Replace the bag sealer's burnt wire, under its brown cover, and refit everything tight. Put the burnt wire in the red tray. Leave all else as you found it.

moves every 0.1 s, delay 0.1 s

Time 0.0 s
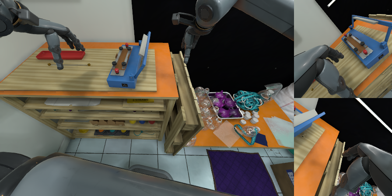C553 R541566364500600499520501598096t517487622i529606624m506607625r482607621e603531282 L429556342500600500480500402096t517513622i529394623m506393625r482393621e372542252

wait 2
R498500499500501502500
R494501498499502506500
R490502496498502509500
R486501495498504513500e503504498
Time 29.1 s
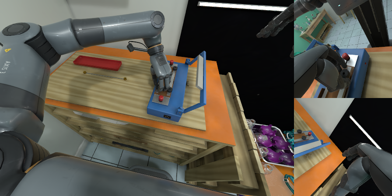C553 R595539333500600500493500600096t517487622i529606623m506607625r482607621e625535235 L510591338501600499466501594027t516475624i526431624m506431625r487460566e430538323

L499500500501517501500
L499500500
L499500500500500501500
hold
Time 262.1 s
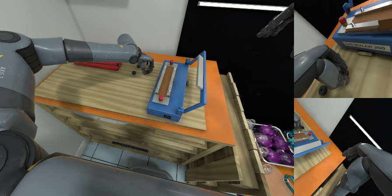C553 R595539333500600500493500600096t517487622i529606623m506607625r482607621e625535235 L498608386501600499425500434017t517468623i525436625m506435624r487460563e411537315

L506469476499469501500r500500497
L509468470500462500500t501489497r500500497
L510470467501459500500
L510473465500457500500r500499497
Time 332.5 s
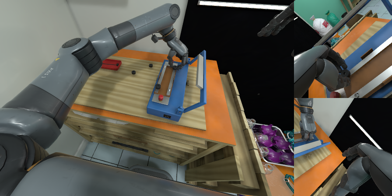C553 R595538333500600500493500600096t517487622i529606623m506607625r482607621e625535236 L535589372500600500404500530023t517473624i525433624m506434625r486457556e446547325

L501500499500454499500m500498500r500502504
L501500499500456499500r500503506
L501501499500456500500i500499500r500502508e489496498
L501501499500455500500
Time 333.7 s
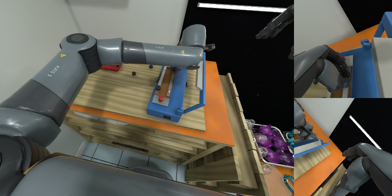C553 R595539333500600500493500600096t517487622i529606623m506607625r482607621e625535235 L536591373501600500533499406027t517475623i526431624m506432625r487460567e455544325

L500499499499455501500e550480485
L499499499500472501500
L499498499
L499499500500498500500
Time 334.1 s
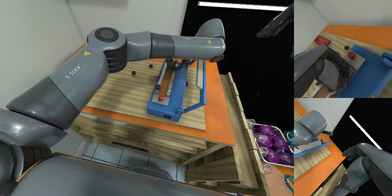C553 R595539333500600500493500600096t517487622i529606623m506607625r482607621e625535236 L535591373501600500583499445027t517475623i526431624m506432625r487460567e474538319

hold
hold
L501500499t500498500i500501500m500503500
Lt500495500i500504500m500505500
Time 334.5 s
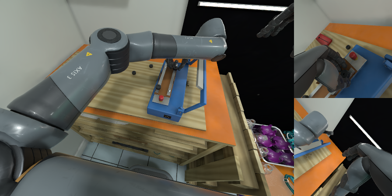C553 R595539333500600500493500600096t517487622i529606623m506607625r482607621e625536236 L536591373501600500584499446027t517475623i525431624m506432625r487460567e474538319

Lm500505500
Lt500496500i500504500m500506500
Lt500501500i500504500m500506500
Li500502500m500500499
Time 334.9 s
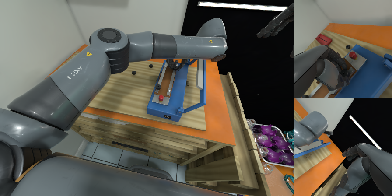C553 R595539333500600500493500600096t517487622i529606623m506607625r482607621e625536236 L536590372501600500584499446019t517472624i525436625m506438626r487460567e474538319

Lt501493498i500502499m500503498r500500499
Lt501484496i500505498m500506497r500500497
L500500500500502500500t501482495i500506498m500508497e497495500
L500499500500517500500t501487497i500505499m500507498r500500497e483482504
L500499501500535500500r500500497
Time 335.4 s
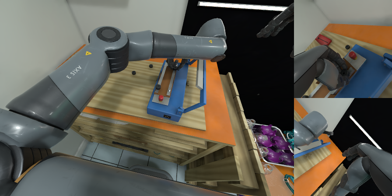C553 R595539333500600500493500600096t517487622i529606623m506607625r482607621e625536236 L536591372501600500577500437016t517469623i525436624m506437625r487460564e471535320

L499500500500547500500t502486496i499507498m500508497r500500497
L499500500500553500500t502484495m500509496r500500497
L499500500500553500500t502482494i499508498m500509496r500500497
L500500500500555499500
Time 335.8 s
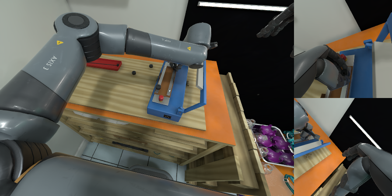C553 R595539333500600500493500600096t517487622i529606623m506607625r482607621e625536236 L536591372500600500514500401015t517469623i525437624m506438625r487460560e451532324

L500500500499555499500r500499498e454501499
L499500500499554500500i499508497r500499498
L499500500500551499500
L500500500500546499500e482502497
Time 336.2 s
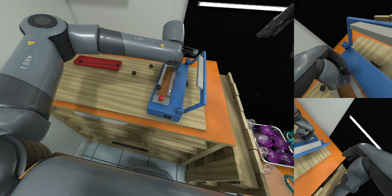C553 R595539333500600500493500600096t517487622i529606623m506607625r482607621e625536235 L535591372500600499438499422015t518469623i525436624m506438625r487459557e434533323

L500499500500544499500t501483494r500499499
L500499500500542499500
L500499500500542500500
Re500500501 L500499500501545500500e519535506
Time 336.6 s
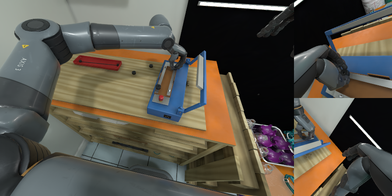C553 R595538333500600500493500600096t517487622i529606623m506607625r482607621e625535236 L535590372500600499403500474015t518469623i525436624m506438625r486458556e434537323

L500499500500548500500e532541505
L499499501500548500500
L500499501500547500500
L500499500500534501500
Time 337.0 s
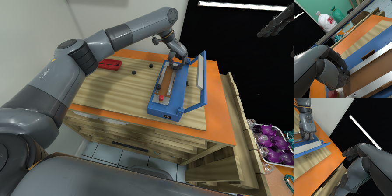C553 R595538333500600500493500600096t517487622i529606623m506607625r482607621e625536236 L535590372501600500407501536015t518469623i525436624m506438625r486458556e446547325

L500499499500515501500
hold
Lt500482494r500499500
Lt499485496i500507499m500507497
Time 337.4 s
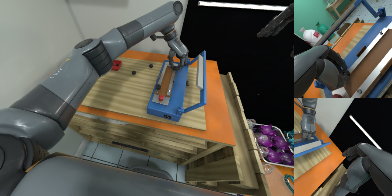C553 R595538333500600500493500600096t517487622i529606623m506607625r482607621e625536236 L535590372501600499417501556015t518469623i525437624m506438625r486458556e458547324

hold
Lt500486496i500506498
Lt500493498i500503499m500504499
L500499500500499500500t501500500i500500499m500501500
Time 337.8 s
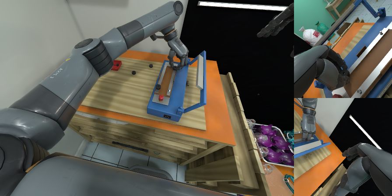C553 R595538333500600500493500600096t517487622i529606623m506607625r482607621e625536236 L535590372500600500417500555016t516469623i525437624m506438625r486457556e458547324

Lt501501500i500499500m500499500
L500499500500498500500t500501500i500498500m500498500
L500499500501487500500t500501499i500498500m500498499
L499500500501471500500t500503500i500497500m500497500
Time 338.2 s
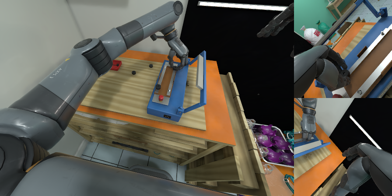C553 R595538333500600500493500600096t517487622i529606623m506607625r482607621e625536236 L535590372500600500412500548021t517472624i525434624m506436625r486457556e454547324

L499500499500460500500i500497500m500497500e451499501
L499500498499456499500t500502500i500499500m500496500r500501502
L500500499500454499500r500501505
L501500499500454500500i500500501r500501505
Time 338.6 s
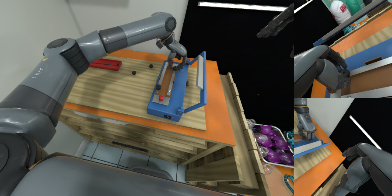C553 R595539333500600500493500600096t517487622i529606623m506607625r482607621e625536236 L535590372500600500401500485026t517474623i525432624m506432625r487458558e436546324

L501500499500454500500i500499500r500501505
L501501499500453499500r500501505
L501500500500454499500r500501504
L501500500500451500500r500501503
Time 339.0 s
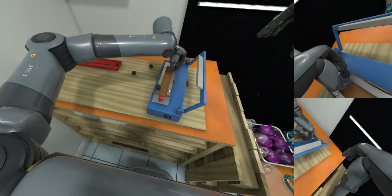C553 R595539333500600500493500600096t517487622i529606623m506607625r482607621e625536236 L535591372500600499434499425027t517475623i525431624m506431625r487459565e433542324

L501500501500448500500
L502499501500445500500
L501500501500445501500
L500500501500446501500e550499498
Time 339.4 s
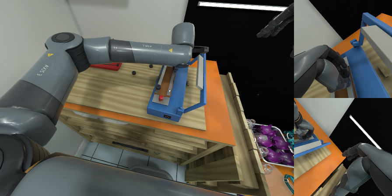C553 R595539333500600500493500600096t517487622i529606623m506607625r482607621e625536236 L536591372501600499498499400027t517475623i526431624m506431625r487460566e443543325

Re500499499 L500500501500446501500
L500500500500447501500e554496490
L500500499500451501500e551485485
L500500498500466501500e539485487
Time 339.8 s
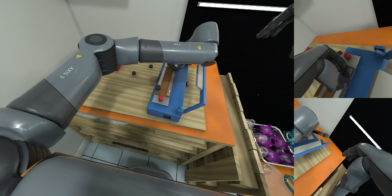C553 R595539333500600500493500600096t517487622i529606623m506607625r482607621e625536235 L536592373501600500576499435027t517475623i526431624m506431625r487460566e470541321

L500498499500485501500
L499499500
hold
hold
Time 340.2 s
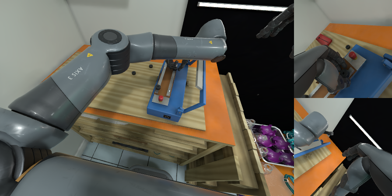C553 R595539333500600500493500600096t517487622i529606623m506607625r482607621e625536235 L536591372500600500584500445027t517475623i526431624m506431625r487460566e475539319

hold
Lt500498500i500502500m500504500
Lt500496500i500504500m500505500
Lm500505500
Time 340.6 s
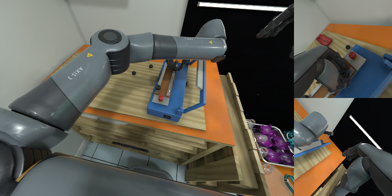C553 R595539333500600500493500600096t517487622i529606623m506607625r482607621e625536235 L536591372500600500584500445023t517473623i525433624m506434625r487460566e474539319

Lt500497500i500504500m500505500
Lt500502500i500504500m500505500
Li500504500m500500499
Lt500494499i500502499m500504498
Lt501481495i499507497m500509496r500500498
Lt502477493i499510497m500512496r500500497
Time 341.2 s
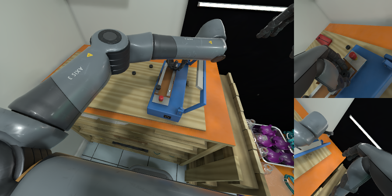C553 R595539333500600500493500600096t517487622i529606623m506607625r482607621e625536235 L536591373500600500584500445019t517473623i525437625m506437624r487460566e475539319

Li499510497m500511495
L500499500500503500500m500512495r500500497e496494500
L500499500500518499500r500500497e482485506
L500499500500534499500
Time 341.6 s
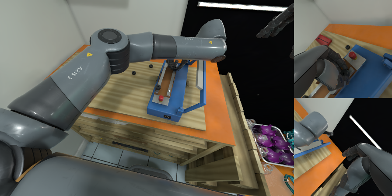C553 R595539333500600500493500600096t517487622i529606623m506607625r482607621e625536236 L536591372500600500583500444015t517469623i525438624m506438624r487460563e474538319

L499500500500546500500t503478492i499511496r500500497e455487511
L499500500500552500500t503475491i499513496m500514494
L500500500500554500500t503472489i499514495m500515493r500499497
L500500500499554500500t503471488
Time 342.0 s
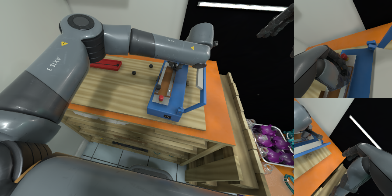C553 R595539333500600500493500600096t517487622i529606623m506607625r482607621e625536236 L536591372500600500523500403015t517470623i525438624m506439624r487460559e450532324

L499500499499554499500
L499500499500553499500r500499499
L499500500500551499500e473503497
L499500500499547500500
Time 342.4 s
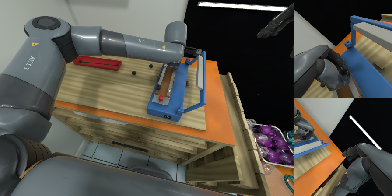C553 R595539333500600500493500600096t517487622i529606623m506607625r482607621e625536235 L536591372500600500445500417014t518469623i525438624m506439625r487458557e434534323

L499500500500543500500
L500500500500541499500
L500500499499528499500t500473489r500499499
L500499499499512500500t499474490
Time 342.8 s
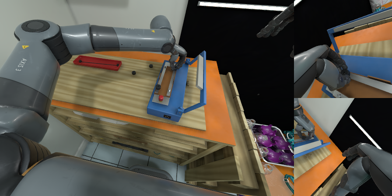C553 R595539333500600500493500600096t517487622i529606623m506607625r482607621e625536236 L535591372501600500407501464014t520469623i525437624m506439624r487458557e433537323

L500499498500503500500t499472488i499516494
L500499498500501500500
Lt498472488
Lt498475490i499514495m500514493
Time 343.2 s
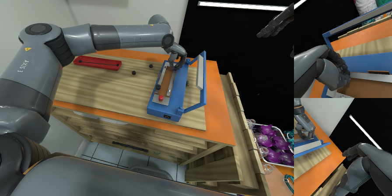C553 R595539333500600500493500600096t517487622i529606623m506607625r482607621e625536235 L535591372501600500405501469014t520469623i525437624m506439624r486457556e433537323

Lt499488496i500507498m500506497
Lt500501500i500499500m500499500
Lt500501500
Lt500502500i500499500m500499500
L501500499t500502500i500498500m500498500
Lt500503500i500497500m500496500
Lt498508500i501493500m500490499r500502504
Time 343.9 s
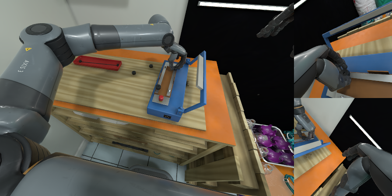C553 R595539333500600500493500600096t517487622i529606623m506607625r482607621e625536236 L535591372501600499405501469021t520472623i525434625m506436625r486457556e433537323

Lt497507500i500495500r500503506
Lt497504500m500495500r500502507
Li500499500r500501506
L499493500r500500504
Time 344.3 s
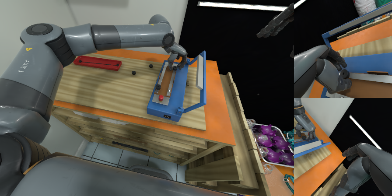C553 R595539333500600500493500600096t517487622i529606623m506607625r482607621e625536236 L535591372501600499405500469034t518478623i526429625m506427624r487460563e433537323

L498483500500499500500r500500503
L489478503500495500500e490487496
L475481506500490501500e480485493
L459487510500486500500e468487489
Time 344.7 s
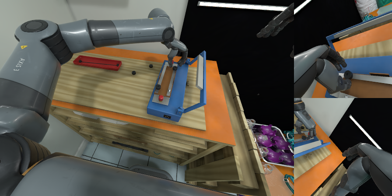C553 R595539333500600500493500600096t517487622i529606623m506607625r482607621e625536236 L533585372501600499406500466034t517478623i526428625m506427625r487460566e431534323

L445496514500482500500
L439504515500479500500
L439510515500479500500
L441515515500479500500e466499480
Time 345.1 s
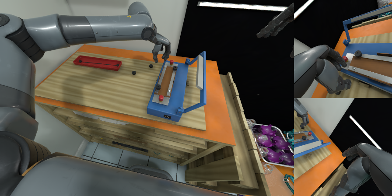C553 R595539333500600500493500600096t517487622i529606623m506607625r482607621e625536236 L508583379501600500421501439034t517478623i526428625m506427625r487460567e411531314

L443520514499480501500
L448526513499481501500
L455533512500482500500
L468534508500486500500
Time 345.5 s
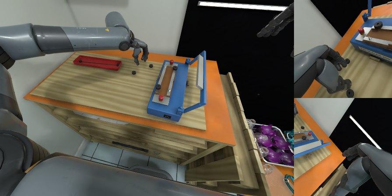C553 R595538333500600500493500600096t517487622i529606623m506607625r482607621e625536236 L487591384501600499440500420034t517478623i526428625m506427625r487460567e402532308

L483528504500492500500
L494518502
L499507500500499501500
hold
